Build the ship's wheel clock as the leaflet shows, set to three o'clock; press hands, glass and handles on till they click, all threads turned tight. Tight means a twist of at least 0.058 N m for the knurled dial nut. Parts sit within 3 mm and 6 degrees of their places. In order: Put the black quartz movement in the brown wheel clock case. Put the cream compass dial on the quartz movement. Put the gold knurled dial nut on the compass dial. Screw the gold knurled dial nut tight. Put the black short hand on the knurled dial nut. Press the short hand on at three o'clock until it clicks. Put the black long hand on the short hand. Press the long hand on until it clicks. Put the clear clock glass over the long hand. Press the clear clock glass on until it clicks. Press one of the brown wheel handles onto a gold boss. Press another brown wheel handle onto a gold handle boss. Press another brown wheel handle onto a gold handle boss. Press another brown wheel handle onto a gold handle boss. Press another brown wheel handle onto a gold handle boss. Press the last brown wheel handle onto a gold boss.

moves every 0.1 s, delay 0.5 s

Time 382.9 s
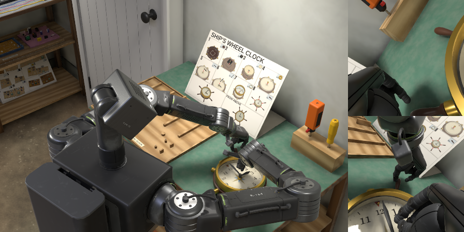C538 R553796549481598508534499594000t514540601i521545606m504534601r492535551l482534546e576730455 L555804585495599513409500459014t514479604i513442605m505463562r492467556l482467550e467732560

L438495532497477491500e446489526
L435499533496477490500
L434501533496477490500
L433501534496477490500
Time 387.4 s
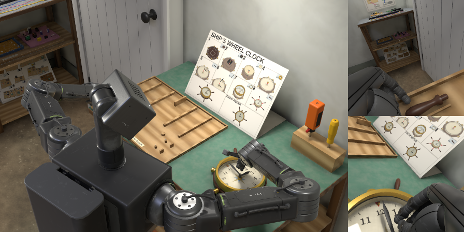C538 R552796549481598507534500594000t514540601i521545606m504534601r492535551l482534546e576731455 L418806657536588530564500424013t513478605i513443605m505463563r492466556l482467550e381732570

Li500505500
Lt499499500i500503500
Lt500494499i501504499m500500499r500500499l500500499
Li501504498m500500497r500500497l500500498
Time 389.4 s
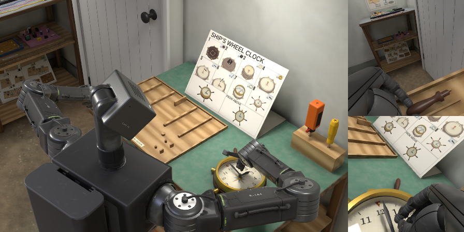C538 R552796549481598507534499594000t514540600i521545606m504534601r492535551l482534546e576731455 L415807654536588531565500424007t515476604i514451605m505463559r492466553l482468548e378732568

Lt499493499i501506498m500500497r500500498l501500498
hold
hold
Ri499500500 Li500507498m500500498r500499498l500499498
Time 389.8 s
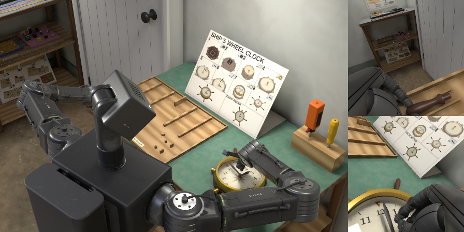C538 R552796549481598508534499594000t514540600i521545605m504534601r492535551l482534546e576731455 L415807654536588531565500424005t515475604i514451605m505463559r492466553l482467548e378732568

L500503500
L500501500
R499504499i500499500 L501497499
L504489496500503500500e495493497
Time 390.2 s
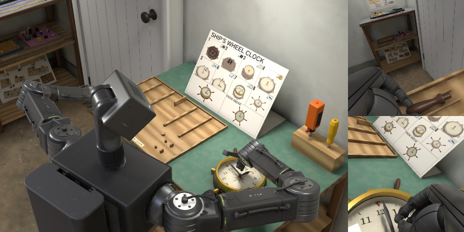C538 R552796549481598508534499594000t514540600i521545606m504534601r492535551l482534546e576731455 L415807654536588531565500424004t515474604i514451605m506463556r492466550l483467546e378732568

R499506499 L509480492500506500500e490490494
R499507498 L517473483500510500500t499494498i501505498r499499500e486488493
L527472474500514500500t500496499i501504499m500500501l500500501
R499508498i500501500 L537479465500516500500r500500501
L546487459500518499500m500500502
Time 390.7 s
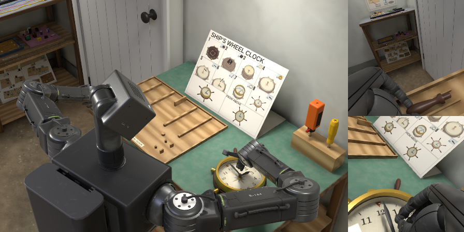C538 R552796549481598508533499594000t514540600i520545605m504534601r492535551l482534546e575731455 L415807654536588530565500424004t515474605i513452605m506463554r492465549l482466544e378732568

L551495455500518499500
L553499452500518499500t501493499i501507498
L554501451500518500500t501493498
L554501451500518500500t501492498i501508497m500500499r500500499
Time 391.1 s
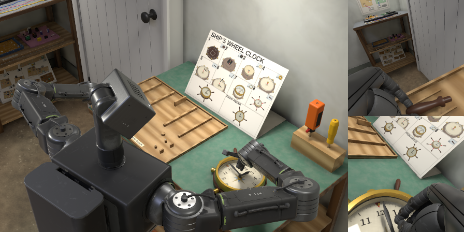C538 R552796549481598508534499594000t514540600i521544605m504534601r492535551l482534546e575731455 L419800650538588527558500418005t513474604i513451605m506463555r491465549l482466544e374729565

L555501451499518500500t501492498i501509497m500500498l500500499e511499508
L555501451499518500500e515499510
Rt496497500i501502501 L555501450499518499500i501508498e519499512
L554502450500518499500
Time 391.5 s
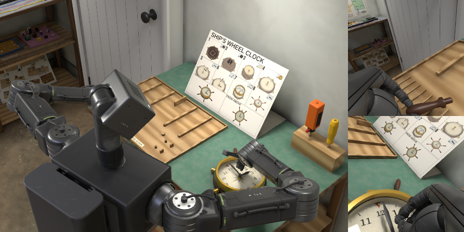C538 R552796550481598508534499594000t514540600i520544605m504534601r492535551l482534546e575731455 L434798637543588520542500409005t514474605i514451605m506463556r492465550l482466545e371729564

L554502450500518499500i501507498
Rt496497501 L554502451500518500500i501508497
L554501451500518500500
L554501451499518500500e534504515
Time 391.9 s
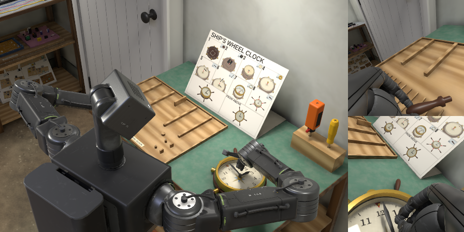C538 R552796550481598508533499594000t514540600i520544605m504534601r492535551l482534546e575731455 L451798622546588511524500403004t514474605i513452605m506463555r492465549l482466544e374729565

Rm500506504 L554501451499518500500e538504515
L554501451500518499500e542501515
L554502451500518499500
L554502451500518499500t501493498i501507498
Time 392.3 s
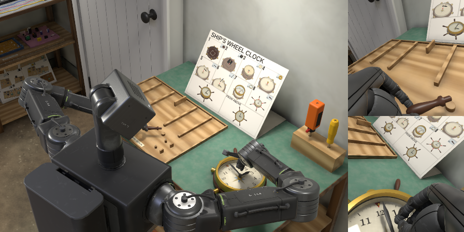C538 R552796550481598508534499594000t514539600i521544605m504534601r492535551l482534546e575731455 L466799609547588504507500400004t514474605i513452606m506463555r492465549l482466544e381730569

L553503452500518500500t501494498i501506498
L550505455500518500500t501493498i501507498m500500501e549507506
L543511463500517500500t500492498i501508497e541507504
L535517472500517500500m499500500e535509501
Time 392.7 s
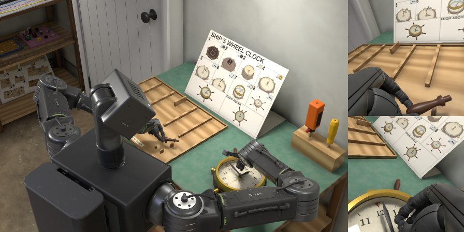C538 R552796550481598508534499594000t514539600i521544605m504534601r492535551l482534546e575731455 L485799591547588493486500401004t514474605i513452605m506463555r492465549l482466544e392731574

L525519482500514500500m500500499e524509500
L516517489500510499500e516509499
Ri500502501 L508511494500506499500
Lt500493498i501507498
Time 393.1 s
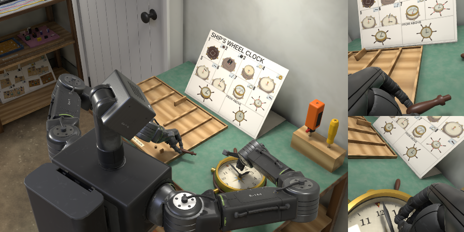C538 R552796550481598508534499594000t514539600i521544605m504534601r492535551l482534546e575731455 L502800577545588485467500406004t515474604i513452606m506463555r492465549l482466544e407733578

Rt497497500 Lt500495499i500505499m500500501l500500501
L500501500r500500501
Li501505498m500500502
Lr500500502l501500501
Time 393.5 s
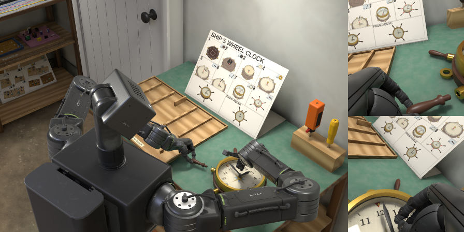C538 R552796550481598508533499594000t514539600i521544605m504534601r492535551l482534546e575731455 L511805569542588478453500411004t515474605i513452605m505463555r492465549l482466544e417736578

Rm499506504
hold
L501500500
Ri500501500 L502500500
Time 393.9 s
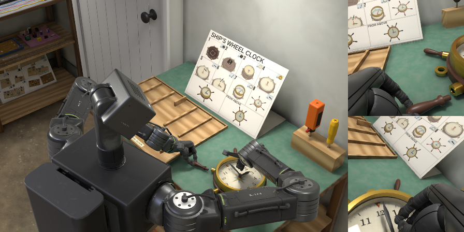C538 R552796550481598508533499594000t514539600i521544605m504534601r492535551l482534546e575731455 L512807568542588477450501413005t514474605i513451606m506463555r492465549l482466545e417737578

hold
hold
hold
L502500498499497498500
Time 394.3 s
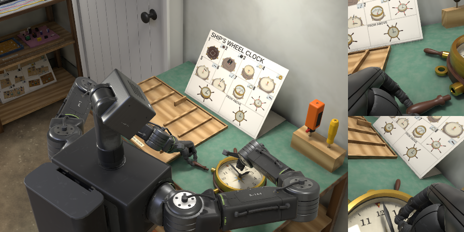C538 R552796550481598508533499594000t514538600i520544605m504535602r492535551l482534546e575731455 L512807568542588477450501413005t514474605i513452605m506463556r492465551l482466546e417737578

L504500497498494496500
L504501497
L504500497
L503500498
L503500498
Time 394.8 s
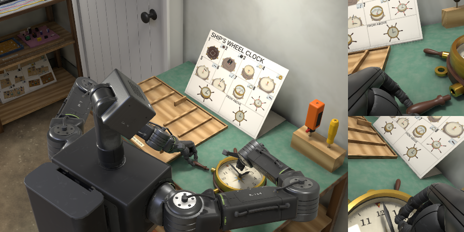C538 R552796550481598508533499594000t513538599i520544605m504535601r492535551l482534546e575731455 L513807568542588477450501413005t514474605i513452605m506463556r492465551l482466546e418737578

L502499498
L502499498
Ri500500501 L502499499
Ri499500500 L503500499
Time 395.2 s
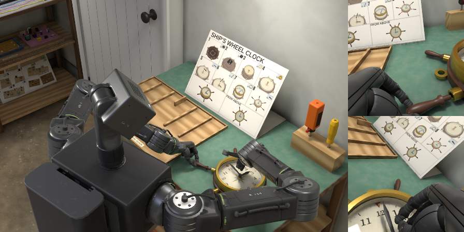C538 R552796550481598508533499594000t513538599i520544605m504535601r492535551l482534546e575731456 L514807568546586478455501411005t514474605i513452605m506463556r492465551l482466546e418739577

L502501499
Rt497498501m500505503
L501501498
L502500498
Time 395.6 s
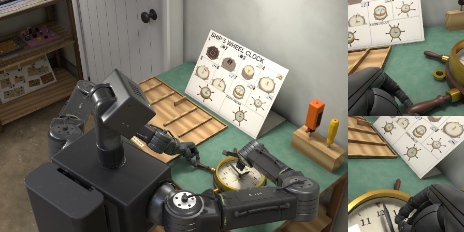C538 R552796550481598508533499594000t513538599i520544605m504535601r492535551l482534546e575731456 L515807567546586478455501411005t514474605i513452605m506463556r492465551l482466546e419739577

hold
hold
hold
L502499498500503502500t502489497i501511497m500500501
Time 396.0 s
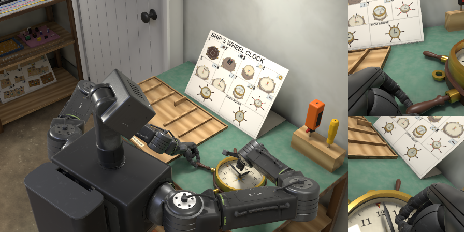C538 R552796550481598508533499594000t513538600i520544605m504534601r492535551l482534546e575731455 L515807567546586478455501411005t514474605i513451605m506463556r492465551l482466546e419740577

L503498496501505504500t503481493i503518492m499500500r500500499
L505499495502505504500t504473488i505526486m500500499r500500498l500500499
L507499493t504471487i505529484m500500498l500500498
L508500492m500500498r499500498
L508500492i505527485m500500498
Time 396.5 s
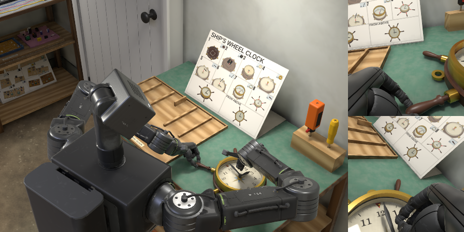C538 R552796550481598508533499594000t513538600i520544605m504534601r492535551l482534546e575731455 L516807567546586478455501411005t514474605i513451605m506463557r492465551l482466546e420740577

L508500493i506527485m500500498r500499498l500499499
Rt497498500m499506503 L508500493
Ri501501501m499506504 L508500493
Rt497498500i501501501 Lt507471487m500499499
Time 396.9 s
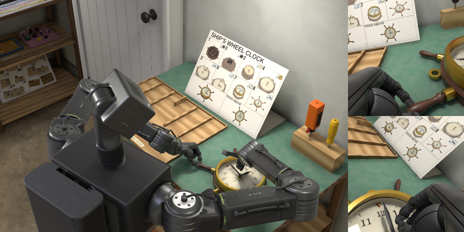C538 R552796550481598508533499594000t513538600i520544604m504534601r492535551l482534546e575731455 L516807566542588477451501413003t515473604i515452605m505463556r492465549l482466545e421738577

Rt497498500 L505500494
L504500495
Rt497498500
Ri501503501
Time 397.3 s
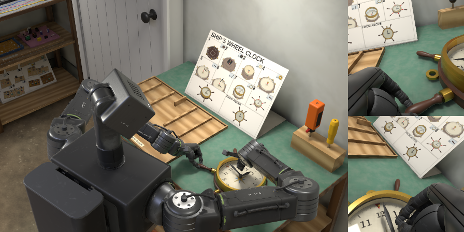C538 R552796550481598508534499594000t513538600i519543604m504534601r492535551l482534546e575731455 L518807565541588477451501413003t512473604i513452605m505463554r492464547l482465543e423738577

hold
Rm499507504
Lt508471486
Rt497498501
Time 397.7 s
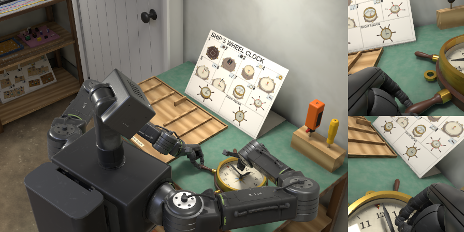C538 R553796549481598508534499594000t513537599i519542604m504534601r492535551l482534546e575731455 L519807564541588477451501413003t513473604i513452605m506462553r492464547l482465543e424739577

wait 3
Ri501503502
hold
Ri502504502
R498506498 L502500498t504483494i503516493
R498504498 L499500503t500498500i500502500e500495501
R498502498 L499499507500501501500t500501500i500499500e499491502
L502499512501504503500
Rm499506504 L508500517503507506500
R499502500 L516499523506511509500
R499503501 L523499527508514512500t500495499
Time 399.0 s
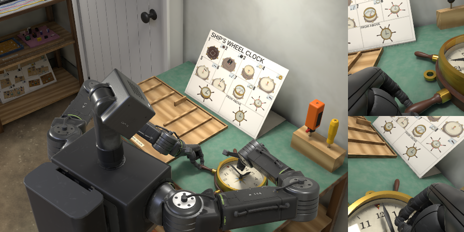C538 R553796549481598508534499594000t513537599i520541604m504534601r492535551l482534546e575731455 L519807564541588477451501413003t514473604i513452605m506462553r492464547l482465543e424739577

R500503501i500501500 L528498529510516513500t500494499
R500503501i499500499 L531498528511517513500t501493499e548471490
R499503501i499499499 L534497526512517512500t502492498e547479487
R499503501 L536497523513517511500t502492498e546490485
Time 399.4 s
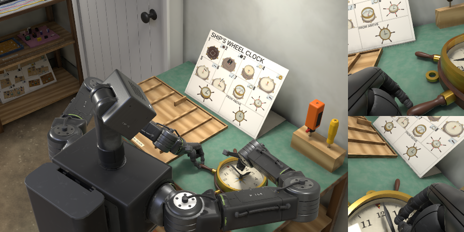C538 R552796549481598507534500594000t513537599i521544605m504536602r492535551l482534546e576731455 L519807566538589477448500415008t514478605i513451605m506462553r492464547l482465543e425736578

R499503501 L537497520513516510500t502492498e540504484
R499503501 L538497516513516510500i501505499m500502509r500502508l500502507
R498503501i499499500 L539498512514517509500t502487496i502512495m500502507r500502506l500502505e541512479
R498503502 L540499509514517509500t503480493i503519492m500501503r500500502l500501502e538520477
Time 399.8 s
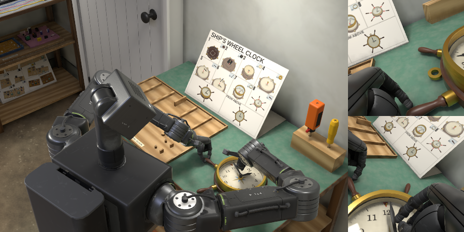C538 R553796550481598507534500594000t513537599i521546605m504536602r492535551l482534546e575730456 L526807575522595480435499424009t512478605i513451605m506462553r492464547l482465543e436728576

L541499505515517508500t504479493i503517492m500500497r500500498e536527475
R499503501i500499500 L538500503514516507500t505479493m500500497l501499498e535526473
R499503501 L531500501512513506500t506480493i502515493m500500497r500500498l501499498
L522500499509510504500t504489497i501508497m500500499l500500499
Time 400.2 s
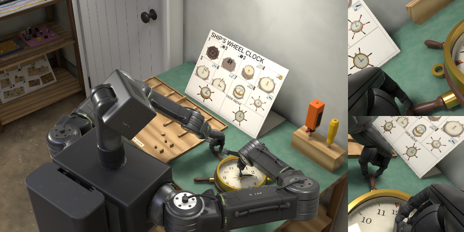C538 R553796550481598507534500594000t513537599i520545605m504536602r492535551l482534546e575730456 L537807583508599490422500437005t511475604i514451605m506463554r492465549l482465544e449726572

L513499499t501499500i501500500m500500501r500500501l500501501
R497503500 Lt501500500i501499500
L501499499t501500500i500498500l500500501
Lt501499499i500497500m500500501
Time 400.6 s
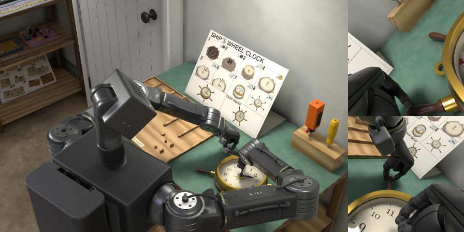C538 R553796551481598507534500594000t513537599i519544605m504535602r492535551l482534546e575730457 L549807586498600505412500453003t509475604i514454604m506464557r492466551l482466546e461732565

Lt502500499i500496500
Lt504502499i500491501m500500502r500500501l500500501
Lt505501500i499491501r500500502
Lt506500500m500500504r500500503l500500501
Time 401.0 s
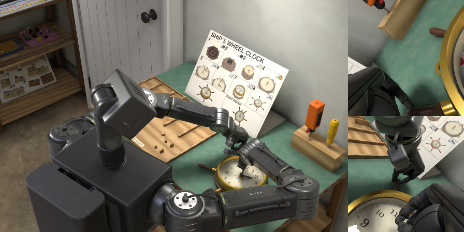C538 R553796551481598507534500594000t513537599i519544605m504536602r492535551l482534546e575730457 L555806586494599512408500461007t508479605i514454604m506464557r492466551l482467546e467735560

Lt505499500i499497500r500500502l500500501
Lt505498500r500500502l501501502
L497499499i499499500
Rm499505503 Ll500500501
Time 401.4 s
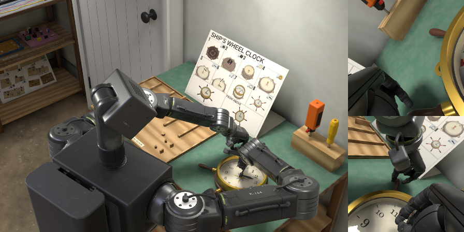C538 R553796551481598507534500594000t513537599i519544605m504536602r492535551l482534546e575730457 L555806586495599513408500461012t508482604i514449604m506464558r492466552l482466547e467735560

Ll500500501
L498500499t502497500
hold
hold
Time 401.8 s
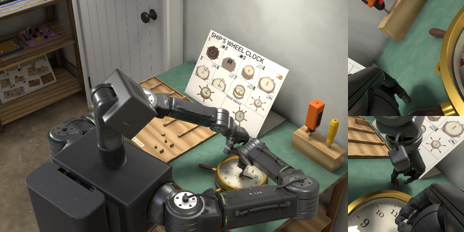C538 R553796551481598507534500594000t513537599i519544605m504536602r492535551l482534546e575730457 L555806586495599513408500461017t512483604i513442605m506464562r492466554l482467548e467735560

R497500500 L499496499
R497495500 L498491500500499500500t501498500
R498488499 L495480502500496500500
R500480497501501501500 L489470504500492500500t500502500i500496500
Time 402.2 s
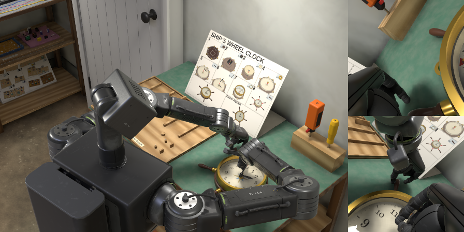C538 R553796551481598507534500594000t513537599i519544605m504536602r492535551l482534546e575730457 L555806586495599513408500461017t514482604i513442605m506464562r492466555l482467550e467735560

R507475489504503504500t497491502i501506501m500509503r500500501l500500501 L479461505500487500500t499509500i500490500
R514474480507506507500t497476503i501518501m500520503r500499503l501499502 L468458504500484500500t498516500i500486500e476460518
R523476470510508511500t498470502i500520500m500525501r500499504l501499503e507496450 L454461498500484500500t499514500i500487500
R529478463512510514500t500476501i500520499m501523499r500499504e505497440 L443466490500486500500t499508500
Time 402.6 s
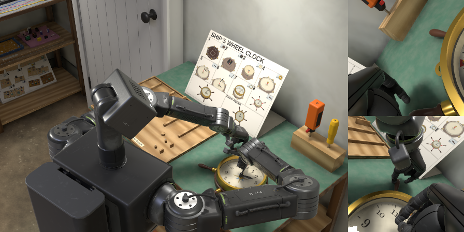C538 R553795551481598507533500594000t513537599i520544605m503537603r492535551l482534546e575730457 L555805586495599513408500460016t514481605i513442605m506464562r492466555l482467550e466734560

R532479458514511516500t501488500r500500502 L435471484500488500500i500496500
R533479456515512517500m502507499l500500501 L431474481500489501500
R533480457515512517500t501500501l500500501 L431476479499490501500
R531481459514512516500t501501501 L434477480499491501500
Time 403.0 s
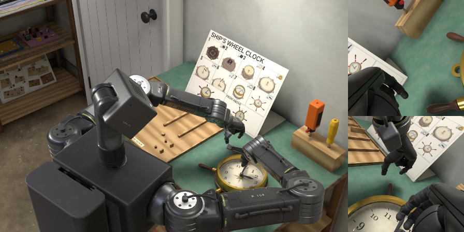C538 R555788548477596512537497593018t510522602i521555606m503552607r492534552l482533547e576728452 L549794587493599512414500449032t513492605i513430605m506464562r492466555l482467550e462726565

R525485467511510513500 L446481483499493501500
R518489475508507510500t501502501 L459486488499495501500
R510493486505504506500 L475492492
R505497493
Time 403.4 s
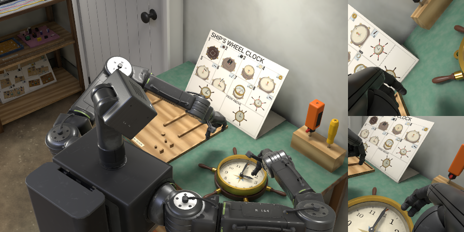C538 R565781536463588529549491587052t511505603i520570605m504571606r492534555l482533549e577728432 L530785583493599512422502438040t512497605i513424605m506464562r492466555l482467550e447713572

hold
Rt501501500 L497499500500499501500
L498499500
hold
